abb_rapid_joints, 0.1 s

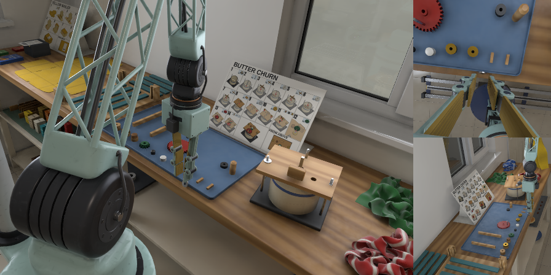R joints -21 31 144 1 6 21, 459 169 70, 0 0 -100, -2 -100 0, 30. Torso joints 167. Base. Camera -148 -395 716, 67 53 -53, 65 -76 7
MoveAbsJ [-21.4,30.5,143.6,1.1,5.9,21.4], vmax, fine, tool0;
g_MoveTo 30.1;
Set_torso [166.8];
Set_base [0.0,0.0,0.0];

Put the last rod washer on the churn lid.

MoveAbsJ [-21.4,31.0,143.6,1.7,5.4,20.8], vmax, fine, tool0;
